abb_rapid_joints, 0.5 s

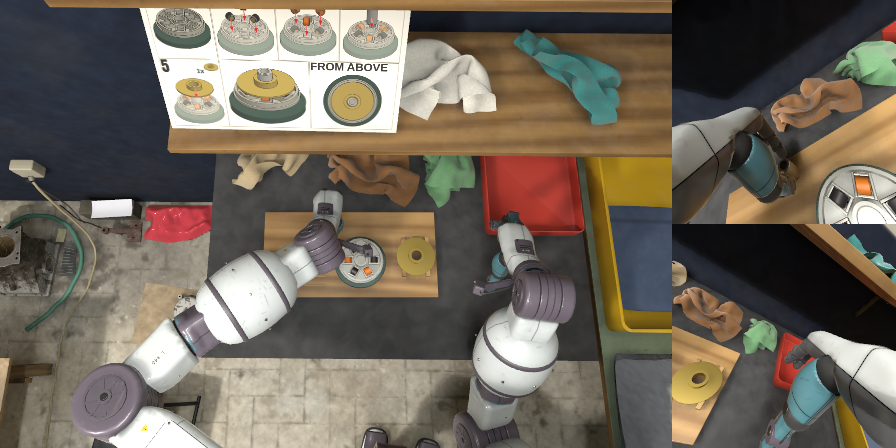R joints 46 -18 -17 123 -24 -110 3, 639 11 169, 0 0 -100, 100 0 0, 119, tips 21 -14 152, 30 130 154, 6 130 155. L joints 78 73 -68 116 40 -62 65, 675 389 59, 0 0 -100, -98 -19 0, 19, tips 21 -30 153, 23 -86 155, 9 -54 93. Torso joints 451. Base. Camera 369 321 1209, 25 5 -97, 19 -98 0
T_ROB_R: MoveAbsJ [46.0,-18.4,-17.0,123.4,-23.5,-109.8,3.5], vmax, fine, tool0;
T_ROB_R: g_MoveTo 119.0;
T_ROB_R: Set_thumb [21.3,-13.5,151.9];
T_ROB_R: Set_index [30.0,129.6,153.6];
T_ROB_R: Set_middle [5.7,130.2,154.5];
T_ROB_L: MoveAbsJ [77.6,72.6,-67.9,116.5,40.0,-62.2,64.7], vmax, fine, tool0;
T_ROB_L: g_MoveTo 19.3;
T_ROB_L: Set_thumb [21.3,-30.1,153.5];
T_ROB_L: Set_index [22.8,-85.6,155.1];
T_ROB_L: Set_middle [8.6,-54.0,92.7];
Set_torso [450.6];
Set_base [0.0,0.0,0.0];

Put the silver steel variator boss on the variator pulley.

T_ROB_L: g_MoveTo 7.4;
T_ROB_L: Set_thumb [21.5,-38.7,153.5];
T_ROB_L: Set_index [23.9,-76.0,155.2];
T_ROB_L: Set_middle [8.6,-54.0,92.8];
